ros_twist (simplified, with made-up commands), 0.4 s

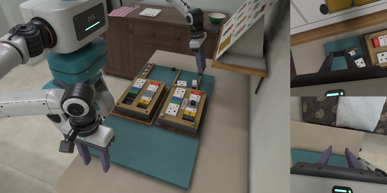R 409 -427 101, 0 0 -100, -100 -3 0, 56. L 597 246 101, 29 -1 -96, -7 -100 -1, 44. Base. Camera 683 -689 658, -30 71 -64, 92 39 0

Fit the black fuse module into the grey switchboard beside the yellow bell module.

right_twist: {linear: {x: 0.000, y: 0.000, z: 0.000}, angular: {x: 0.00, y: 0.00, z: 0.00}}
right_gripper: {position: 0.056}
left_twist: {linear: {x: -0.130, y: -0.233, z: 0.055}, angular: {x: -0.01, y: 0.01, z: -0.99}}
left_gripper: {position: 0.034}
cmd_vel: {linear: {x: 0.000, y: 0.000}, angular: {z: 0.000}}
